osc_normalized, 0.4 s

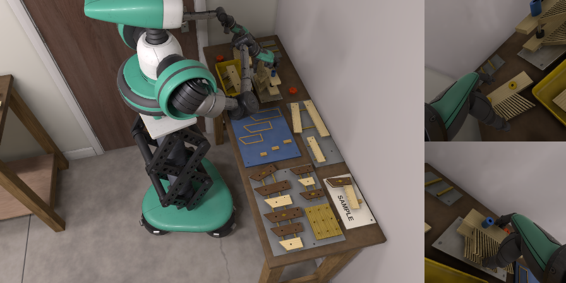R 518 73 949, 6 -2 -100, 96 -26 7, 83, tips 15 -2 124, 24 95 126, 6 95 125, -10 43 56, -22 42 51. L 536 326 896, 0 -1 -100, -92 40 -1, 96, tips 15 12 123, 24 -106 124, 6 -106 125, -10 -41 66, -22 -39 59. Base. Camera -215 -915 2033, 23 54 -81, 89 -45 -4

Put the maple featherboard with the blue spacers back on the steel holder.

[-0.001, 0.000, -0.203, 0.000, 0.000, 0.000, -0.41, 0.000, 0.000, 0.000, 0.000, 0.000, 0.000, 0.000, 0.000, 0.000, 0.000, 0.000, 0.000, 0.000, 0.000, 0.000, -0.005, 0.002, 0.004, 0.000, 0.000, 0.000, -1.00, 0.000, 0.000, 0.000, 0.000, 0.000, 0.000, 0.000, 0.000, 0.000, 0.000, 0.000, 0.000, 0.000, 0.000, 0.000, 0.000, 0.000, 0.000]
